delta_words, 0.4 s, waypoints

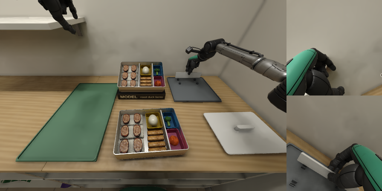R 310 326 588, -1 100 0, 0 0 100, 0, tips 15 40 125, 24 55 126, 6 55 126, -9 40 59, -21 40 54. L -220 34 379, -1 81 59, 1 59 -81, 26, tips 15 -19 125, 15 -75 125, 7 -43 74, -10 -41 66, -21 -39 60. Base. Head 0 34. Camera 399, 0 68 74, 100 0 0

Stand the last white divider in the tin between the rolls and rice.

R left 9 up 33 near 16 ccw 3t501508497i499496499m500495498r499501499l500501499 L right 0 open 1t500500500i500500500m500500500r500500499l500500500 B500500500 E500500
